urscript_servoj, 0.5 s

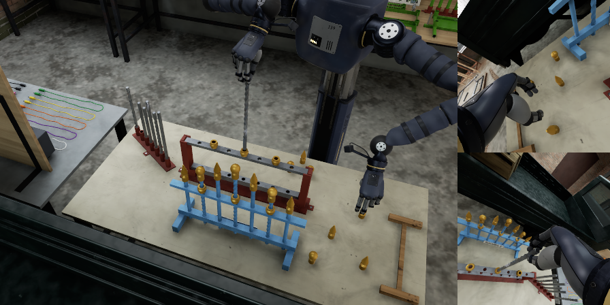R joints 105 21 -78 99 -113 92 -110, 555 -5 550, 8 1 -100, 99 9 8, 5, tips 14 38 125, 24 57 126, 6 59 125, -10 43 56, -22 42 51. L joints 54 81 -98 115 16 -50 98, 420 419 143, 0 0 -100, -91 -42 0, 40, tips 15 -19 124, 24 -74 125, 6 -74 125, -10 -40 66, -21 -39 59. Torso joints 850. Base. Camera 1343 652 1252, -51 -48 -71, -68 73 -1
servoj([1.8287, 0.3651, -1.3649, 1.7292, -1.9805, 1.6013, -1.9124]) # right
rq_move(243) # right
set_thumb([0.014, 0.038, 0.125]) # right
set_index([0.024, 0.057, 0.126]) # right
set_middle([0.006, 0.059, 0.125]) # right
set_ring([-0.010, 0.043, 0.056]) # right
set_little([-0.022, 0.042, 0.051]) # right
servoj([0.9435, 1.4107, -1.7050, 2.0075, 0.2797, -0.8656, 1.7076]) # left
rq_move(148) # left
set_thumb([0.015, -0.019, 0.124]) # left
set_index([0.024, -0.074, 0.125]) # left
set_middle([0.006, -0.074, 0.125]) # left
set_ring([-0.010, -0.040, 0.066]) # left
set_little([-0.021, -0.039, 0.059]) # left
set_torso([0.850])
set_base([0.000, 0.000, 0.0000])

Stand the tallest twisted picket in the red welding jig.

servoj([1.8158, 0.3665, -1.3748, 1.7455, -1.9944, 1.5950, -1.8966]) # right
rq_move(255) # right
set_thumb([0.015, 0.051, 0.120]) # right
set_index([0.022, 0.050, 0.123]) # right
set_middle([0.006, 0.052, 0.122]) # right
set_ring([-0.011, 0.043, 0.056]) # right
set_little([-0.021, 0.041, 0.052]) # right
servoj([0.9427, 1.4123, -1.7054, 2.0089, 0.2775, -0.8650, 1.7093]) # left
set_base([0.000, 0.000, 0.0004])
